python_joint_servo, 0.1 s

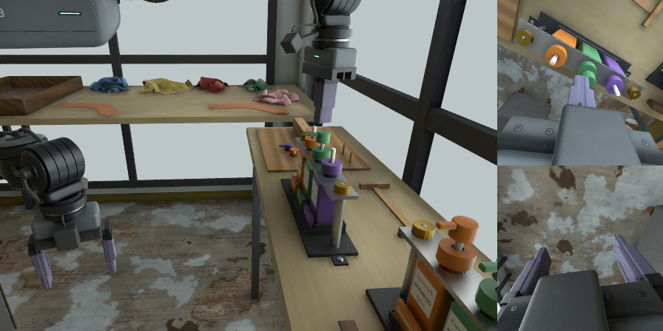R joints 7 -5 -37 91 0 -99 38, 391 24 751, 0 0 -100, 0 -100 0, 94. L joints 115 -9 115 106 63 18 -95, 420 483 999, 0 0 -100, 100 1 0, 0. Torso joints 420. Base. Camera 938 128 1163, -85 34 -40, 37 93 1
right.servo_j([0.119, -0.091, -0.649, 1.584, -0.004, -1.734, 0.658])
right.gripper.move(0.094)
left.servo_j([2.006, -0.153, 2.007, 1.848, 1.106, 0.318, -1.662])
left.gripper.move(0.000)
torso.move(0.420)
base.move(0.000, 0.000, 0.000)

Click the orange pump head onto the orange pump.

right.servo_j([0.118, -0.091, -0.649, 1.583, -0.004, -1.733, 0.659])
left.servo_j([2.014, -0.123, 1.968, 1.958, 1.096, 0.284, -1.619])
left.gripper.move(0.037)
